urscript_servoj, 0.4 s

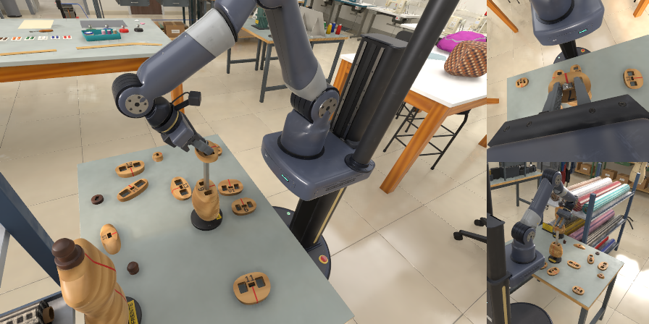R joints -1 43 79 0 100 0, 409 5 1051, -67 -2 -74, -2 100 -1, 27. Torso joints 580. Base. Camera 586 499 1448, -40 -65 -65, -89 45 9
servoj([-0.0176, 0.7560, 1.3717, -0.0065, 1.7450, -0.0012])
rq_move(193)
set_torso([0.580])
set_base([0.000, 0.000, 0.0000])

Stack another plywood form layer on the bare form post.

servoj([-0.0189, 0.9323, 1.3990, -0.0094, 1.5371, 0.0042])
rq_move(255)
